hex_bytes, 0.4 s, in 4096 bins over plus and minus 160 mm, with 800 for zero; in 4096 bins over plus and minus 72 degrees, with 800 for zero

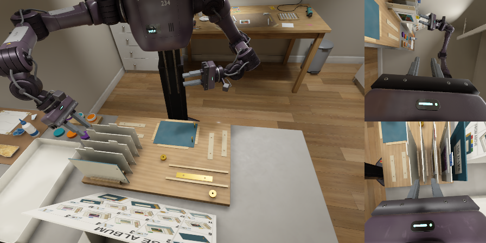R -404 484 436, 43 90 -7, -17 1 -98, 30. L -21 440 640, -98 0 -18, 0 -100 0, 30. Base. Camera 663, -6 73 68, 100 8 0

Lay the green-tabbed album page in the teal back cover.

7E180994B7F77D57F8BA28037FF803800800800BA7800800800
